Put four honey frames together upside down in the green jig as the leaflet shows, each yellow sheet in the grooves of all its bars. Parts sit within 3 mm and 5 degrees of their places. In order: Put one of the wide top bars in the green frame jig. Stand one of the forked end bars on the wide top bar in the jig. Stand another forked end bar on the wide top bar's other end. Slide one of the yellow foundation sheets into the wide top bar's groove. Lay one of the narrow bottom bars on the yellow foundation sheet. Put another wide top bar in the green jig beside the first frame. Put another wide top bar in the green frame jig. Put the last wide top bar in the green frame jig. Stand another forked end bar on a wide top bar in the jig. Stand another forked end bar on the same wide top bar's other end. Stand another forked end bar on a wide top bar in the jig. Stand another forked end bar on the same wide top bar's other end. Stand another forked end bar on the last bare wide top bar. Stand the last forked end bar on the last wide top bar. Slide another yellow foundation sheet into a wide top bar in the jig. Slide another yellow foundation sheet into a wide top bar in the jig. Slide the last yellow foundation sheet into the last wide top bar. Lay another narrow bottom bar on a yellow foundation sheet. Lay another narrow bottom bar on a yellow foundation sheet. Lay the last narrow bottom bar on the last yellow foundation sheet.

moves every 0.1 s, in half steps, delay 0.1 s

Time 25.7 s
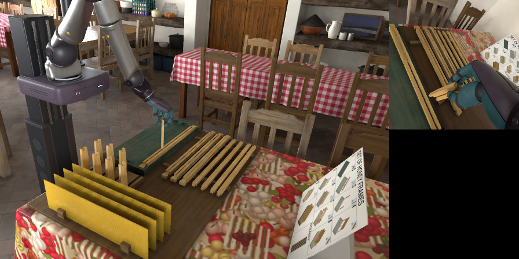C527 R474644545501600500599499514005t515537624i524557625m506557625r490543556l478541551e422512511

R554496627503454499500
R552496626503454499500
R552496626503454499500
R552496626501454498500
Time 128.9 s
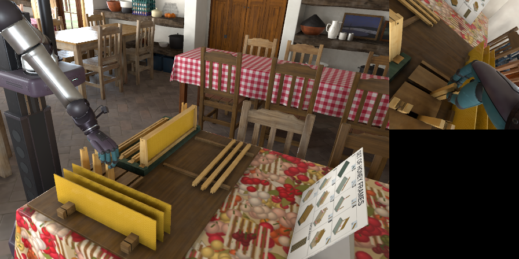C527 R428662487500600500588500452008t515534624i523557625m506557626r490540566l479539559e357535491

R499484502t499500500i500495500m500500499
R499472502t500507498i499498499m500497498r500500499
R499458502t501514495i499496497m500494496r500500497l500500498
R499448502t502520493i498494497m499491496
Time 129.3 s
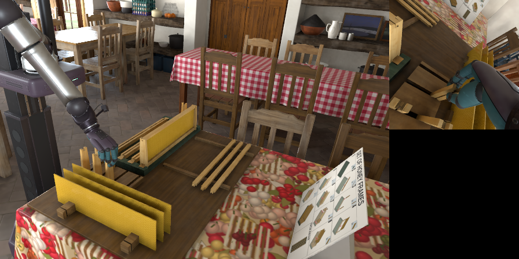C527 R428660487500600500588500452006t515534625i524555626m506555626r490540566l479539559e357533491

R499448502i499493497m499491496r500500497l501500497
R499456502i498492497m499490496r500500497
R497470501t502517494i498491497r500500497l501501498
Rr500500497l500500498
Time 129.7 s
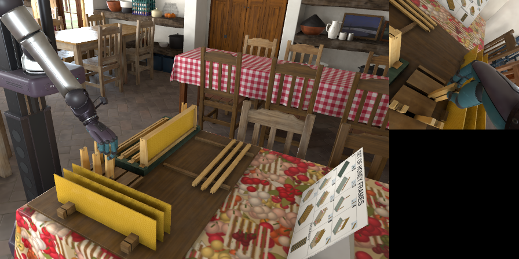C527 R428652487500600500588500452005t515535624i523555625m506554626r490540562l479540555e357524497

hold
Rr500501497l500500498
hold
hold
R502496507500508500500r500501498l500501498
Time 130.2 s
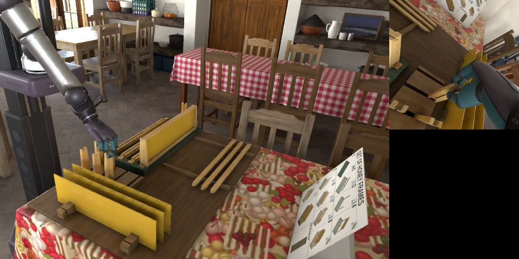C527 R428651488500600500588500452005t515535624i523555626m506554626r490541558l479540553e357524497

R506492515501516498500
R509488524499528497500e532486519
R511484531498536499500t501517494r499501499l500501499e543480529
R514480536498542499500
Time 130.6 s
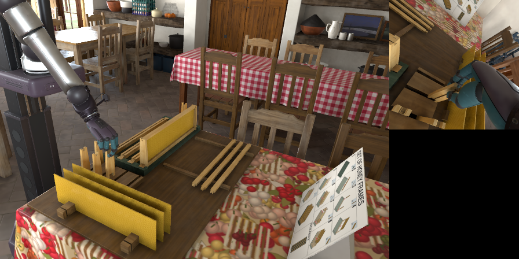C527 R429650490501600500583499444005t515535624i523555626m506554626r490541557l478541551e361522500

R514478540498546499500
R516478541498548499500
R516480543498548499500
R514480540497548501500
